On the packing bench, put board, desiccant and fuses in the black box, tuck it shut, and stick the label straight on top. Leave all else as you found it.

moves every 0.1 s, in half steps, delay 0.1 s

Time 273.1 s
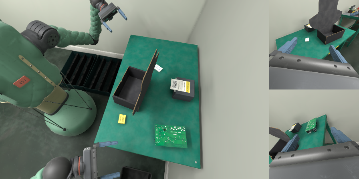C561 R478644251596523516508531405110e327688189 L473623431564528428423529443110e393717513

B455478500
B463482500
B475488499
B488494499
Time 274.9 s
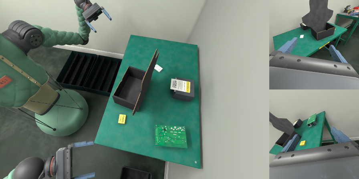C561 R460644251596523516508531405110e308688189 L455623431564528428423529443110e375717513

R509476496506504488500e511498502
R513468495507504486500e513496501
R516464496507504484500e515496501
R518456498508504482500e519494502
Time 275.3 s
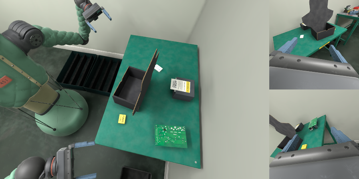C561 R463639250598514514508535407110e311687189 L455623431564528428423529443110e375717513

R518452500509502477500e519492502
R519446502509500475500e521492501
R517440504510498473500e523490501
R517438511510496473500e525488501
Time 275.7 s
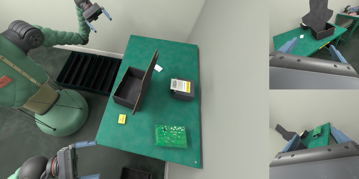C561 R467630250599500513512538408110e313686189 L455624431564528428423529443110e375717513

R514438517508492472500e525490501
R510436524507488470500e527486500
R507438531506484472500e529484502
R504438538504480472500e531482501
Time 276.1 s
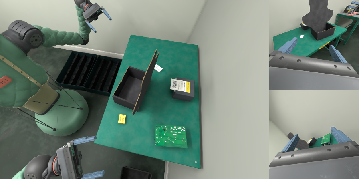C561 R471616255595476519528540413110e320681188 L455624431564528428423529443110e375717513

R503446549503476475500e533482503
R500456553498472480500e531482503
R496464562494468483500e533478503
R495478567491466488500e533478503
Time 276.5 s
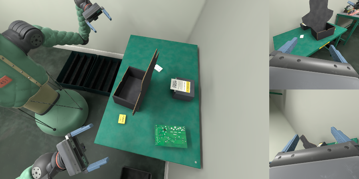C561 R472605265584461536550534420110e326676188 L455623431564528428423529443110e375717513

R497492570487464495500
R498504572482464500500e536474504
R498518566479468507500e534474505
R502534563474470514500e534474505
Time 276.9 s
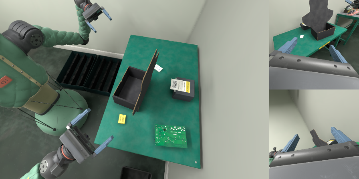C561 R472605279572462558568525431110e331672189 L455624431564528428423529443110e375717513

R506548556470472521500e534472505
R511560547469476525500e534472507
R514568536466484530500e532470505
R517574521465492535500e532472507
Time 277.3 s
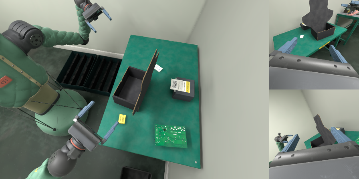C561 R474615291562485577578523441110e338665189 L455623431564528428423529443110e375717513

R522576505465498537500e530470506
R526576490465506537500e530466506
R530576477463512537500e530464506
R529570465465518535500e528466506
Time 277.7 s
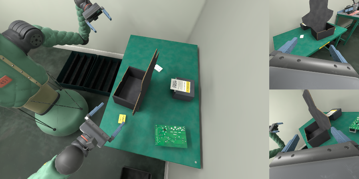C561 R479632293560521577572527437110e343659190 L455624431564528428423529443110e375717513

R528562453467524534500e526468506
R528554444470530531500e524472507
R527546437471534527500e525474509
R526536433472534523500e522472507
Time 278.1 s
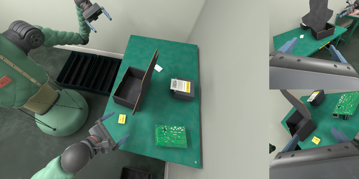C561 R487648282562556555550525417110e348650191 L455624431564528428423529443110e375717513

R522526434476536520500e522472507
R520520432477536515500e520478508
R518512432480536511500e518482508
R515504437481534508500e518482508
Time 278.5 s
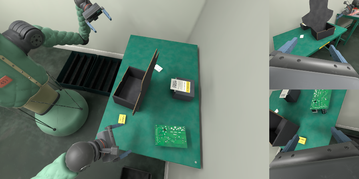C561 R492653269564571530527516405110e351646191 L455624431564528428423529443110e375717513

R510500444485530507500e518482508
R507496451487528505500e516488509
R505494458488524503500e514490507
R503494467490520500500
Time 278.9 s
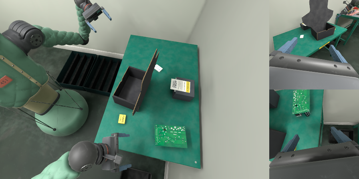C561 R495654256564576505502505400110e354641192 L455623431564528428423529443110e375717513

R502494473494514499500
R502492481496510501500
hold
R497498497
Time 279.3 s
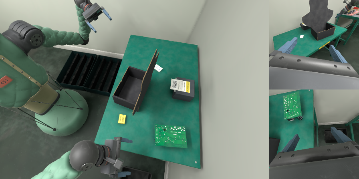C561 R496653251564577496492501400110e354640193 L455623431564528428423529443110e375717513

hold
hold
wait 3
R496496501
R494494499
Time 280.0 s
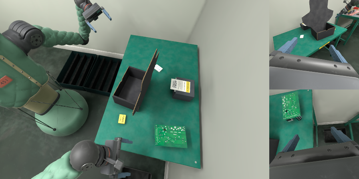C561 R496654251564577495492500400110e354640193 L455624431564528428423529443110e375717513

R496494499
hold
hold
R512498508 L513504493500498502500
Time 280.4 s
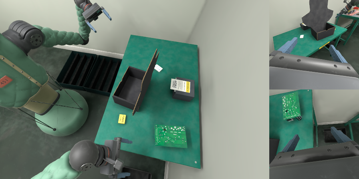C561 R496653251564577495492500400110e354640192 L455624431564528428423529443110e375717513

R533500517 L531514485501498506492
R560504531 L556528475502496510500
R579506542500500498500 L575536469503494512492
R588506546 L584540465503494512500
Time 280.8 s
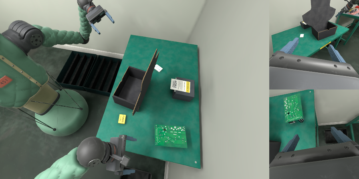C561 R505654256564577495492500400110e365640200 L464628427564532430423525442095e378713515

R592504545 L586542462503494514494
R591502547500502498500 L586542462503494514500
R591502547 L586540462503494514494
R590502545 L586540462503494514500e551444517
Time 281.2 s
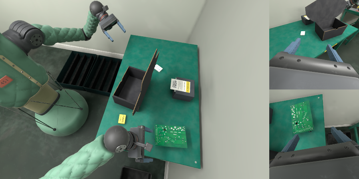C561 R523656264564577495492500400110e377639210 L481637420563539433423519439089e385706518

R585504542 L584540463503492512494e553440515
R565502534 L586538462503492512500e558440510
R542500523 L586540462503494514493
R518496508 L584538463503494514500
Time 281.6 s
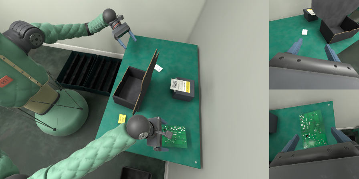C561 R542658274564577494491500400110e393638227 L502648411561548437424512436070e399691521

L584538463503492514494
L582536465503494512500
L578536466503494512494e565438487
L576534466503494512500e565452477
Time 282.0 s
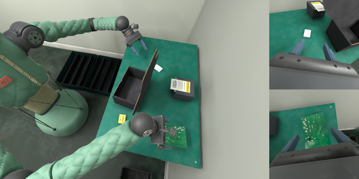C561 R543658275564576494491500400110e393638228 L521657403558556441426506433058e412678519

L571530472503494512500
L564528473502496510500
L550520476501496506500
L529510485501498504500
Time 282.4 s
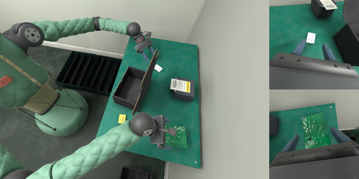C561 R544658275564576494491500400110e393638228 L534664398556561444428501430058e421677513

L510502492500498502497
L500496500500498500497
hold
hold
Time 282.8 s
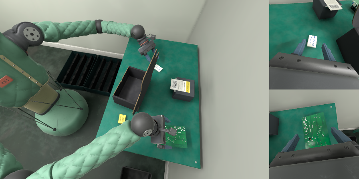C561 R543658275564576494491500400110e393637228 L539666396555562445429500429055e425679509

L498496498
hold
hold
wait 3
L496494501
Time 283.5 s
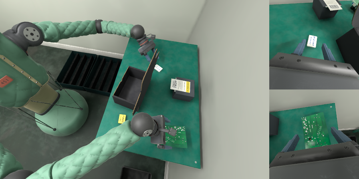C561 R543658275564576494491500400110e393637228 L538666396555562445429500429055e425679508

L496492501
hold
hold
R498498498 L496496501
R500504498
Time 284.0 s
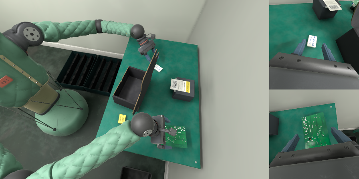C561 R543658275564576494491500400110e393638228 L538666396555562445429500429055e425679509

R504514499
R508526498
R512534497
R514534497498500500500
